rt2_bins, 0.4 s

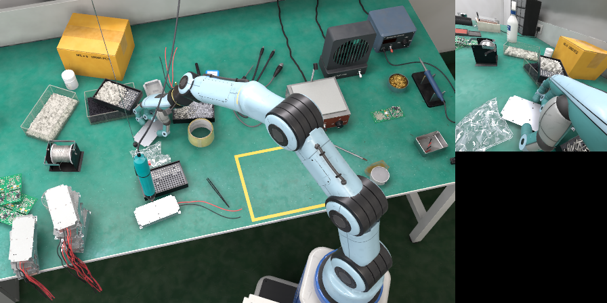R 523 731 12, -34 10 -93, 28 96 0, 33, tips 19 21 133, 19 91 133, 7 52 78, -11 48 70, -25 48 63. Camera -301 192 1438, 49 16 -86, 30 -95 -1

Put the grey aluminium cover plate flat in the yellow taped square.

0 128 128 133 128 128 128 215 128 128 128 128 128 128 128 129 127 127 130 126 128 129 127
